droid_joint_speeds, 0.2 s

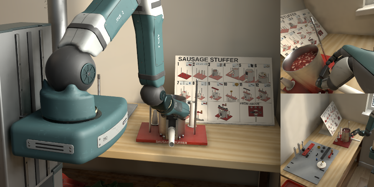R joints -72 44 128 -47 72, 196 530 956, -37 70 -61, 92 37 -14, 32, tips 16 15 124, 15 79 125, 6 44 73. Torso joints 730. Base. Camera 467 -814 1391, -27 93 -25, 96 28 1

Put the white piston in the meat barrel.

[0.00, 0.00, 0.00, 0.00, 0.00, 0.67, 0.000, 0.000, 0.000, 0.000, 0.000, 0.000, 0.000, -0.004, 0.010, 0.000, 0.000, 0.000, 0.00]
